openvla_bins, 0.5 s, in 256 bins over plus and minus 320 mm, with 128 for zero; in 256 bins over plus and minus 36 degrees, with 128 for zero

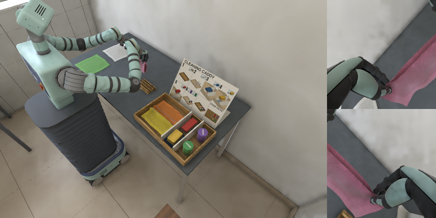R -141 -354 1402, 0 63 78, 73 -54 43, 3, tips 13 26 105, 18 41 105, 4 41 106. L -261 -454 1482, 0 63 78, -73 54 -43, 3, tips 13 -28 105, 18 -43 105, 5 -44 106. Base. Camera 1858, 0 -62 -78

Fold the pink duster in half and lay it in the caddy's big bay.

128 128 128 128 128 128 0 128 128 128 128 128 128 128 128 128 128 128 128 128 128 128 0 128 128 128 128 128 128 128 128 128 122 73 128
